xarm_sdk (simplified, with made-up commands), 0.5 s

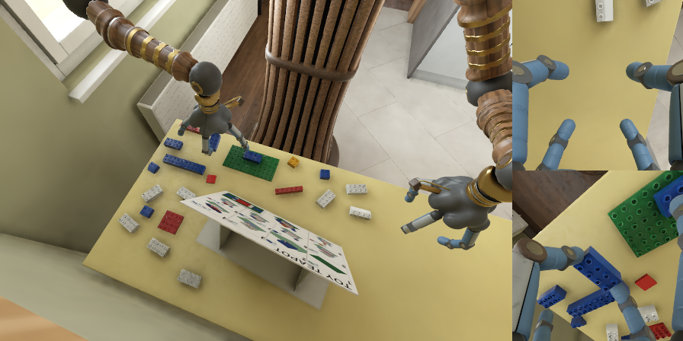R 380 -223 773, 2 -9 -100, 99 14 0, 56, tips 0 -37 178, 120 0 175, 0 39 178, -120 0 175. L 450 461 844, -1 1 -100, -70 -71 0, 106, tips 0 63 179, 63 0 179, 0 -63 179, -63 0 179. Base. Camera 785 94 1493, -43 -16 -89, -35 94 0
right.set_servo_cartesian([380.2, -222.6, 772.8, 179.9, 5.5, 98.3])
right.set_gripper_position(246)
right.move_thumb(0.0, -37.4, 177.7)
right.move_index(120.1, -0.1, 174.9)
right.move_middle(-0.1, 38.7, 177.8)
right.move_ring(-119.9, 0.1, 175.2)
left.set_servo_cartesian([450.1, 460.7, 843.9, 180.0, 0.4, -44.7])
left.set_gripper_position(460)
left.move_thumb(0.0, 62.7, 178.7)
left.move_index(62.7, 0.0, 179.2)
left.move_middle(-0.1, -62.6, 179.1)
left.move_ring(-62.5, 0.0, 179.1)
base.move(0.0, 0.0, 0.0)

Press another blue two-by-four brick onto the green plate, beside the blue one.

right.set_servo_cartesian([385.2, -186.1, 777.2, 180.0, 5.3, 118.9])
right.set_gripper_position(181)
right.move_thumb(0.0, -8.4, 163.1)
right.move_index(115.1, -0.2, 176.9)
right.move_middle(-0.1, -2.3, 153.8)
right.move_ring(-115.9, 0.1, 177.2)
left.set_servo_cartesian([449.9, 460.6, 844.1, 180.0, 0.4, -44.7])
left.set_gripper_position(461)
left.move_index(63.0, 0.0, 179.2)
left.move_middle(-0.1, -62.9, 179.2)
left.move_ring(-62.8, 0.0, 179.2)
base.move(-0.1, 0.0, 0.0)
